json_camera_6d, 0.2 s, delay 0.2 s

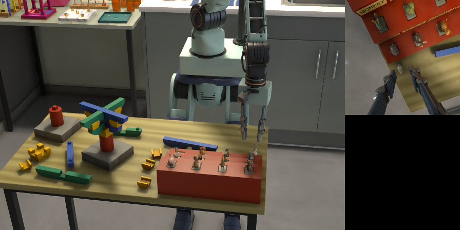R 258 61 1580, 2 87 49, -94 -14 30, 36. Base. Camera 927, -3 -87 -49
{"arm": {"position": [0.258, 0.061, 1.580], "rotation": [-0.328, 0.467, -0.822, -0.945, -0.140, 0.297], "gripper": 0.036}, "base": [0.000, 0.000, 0.000]}

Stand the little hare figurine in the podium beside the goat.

{"arm": {"position": [0.272, 0.074, 1.591], "rotation": [-0.339, 0.465, -0.818, -0.941, -0.146, 0.307], "gripper": 0.036}, "base": [0.000, 0.000, 0.000]}
